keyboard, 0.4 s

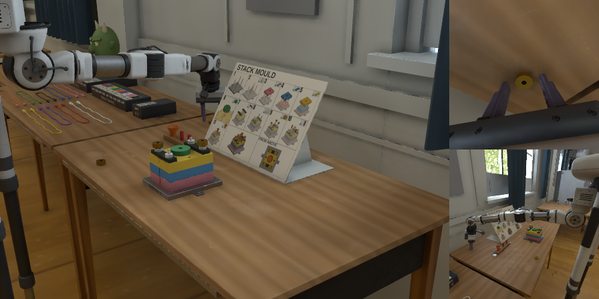R -58 539 1887, 1 98 18, -100 0 4, 51. Base. Camera 564, -1 33 94, 100 2 0

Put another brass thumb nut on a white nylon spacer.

> f6 x40
